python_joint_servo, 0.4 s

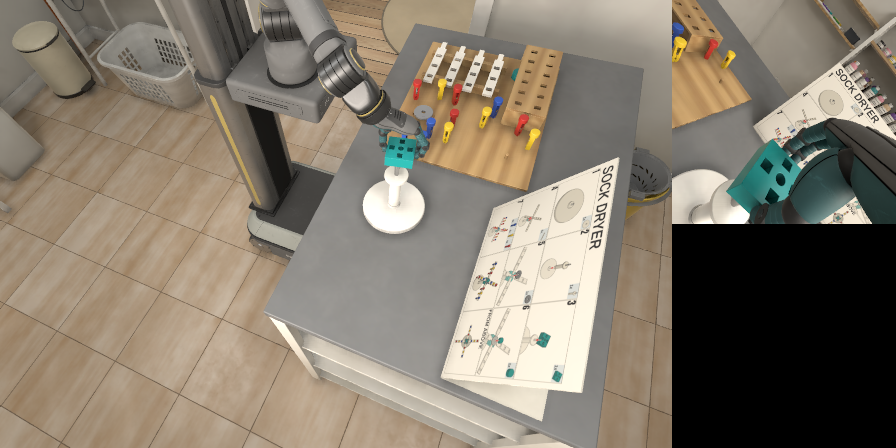R joints 65 20 25 94 29 49 -70, 455 -262 1069, 0 0 -100, 98 19 0, 51, tips 12 9 104, 18 72 105, 4 72 105. Torso joints 586. Base. Camera 595 -787 1717, -26 43 -87, 91 40 -7
arm.servo_j([1.142, 0.352, 0.429, 1.635, 0.504, 0.851, -1.228])
arm.gripper.move(0.051)
arm.move_thumb(0.012, 0.009, 0.104)
arm.move_index(0.018, 0.072, 0.105)
arm.move_middle(0.004, 0.072, 0.105)
torso.move(0.586)
base.move(0.000, 0.000, 0.000)

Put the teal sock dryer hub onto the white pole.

arm.servo_j([1.151, 0.351, 0.427, 1.647, 0.510, 0.849, -1.244])
arm.gripper.move(0.036)
arm.move_thumb(0.013, 0.029, 0.101)
arm.move_index(0.018, 0.058, 0.104)
arm.move_middle(0.004, 0.064, 0.104)
